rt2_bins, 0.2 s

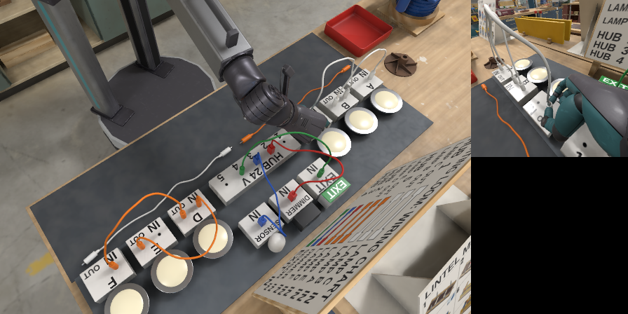R 777 -221 70, -15 62 -77, 99 5 -14, 0, tips 17 37 104, 20 58 103, 7 32 71, -7 29 66, -17 29 62. Base. Camera 847 -764 769, -22 43 -87, 88 48 1

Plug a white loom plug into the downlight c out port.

0 127 127 125 127 127 128 254 128 128 128 128 128 128 128 128 128 128 128 128 128 128 128 128 128 128
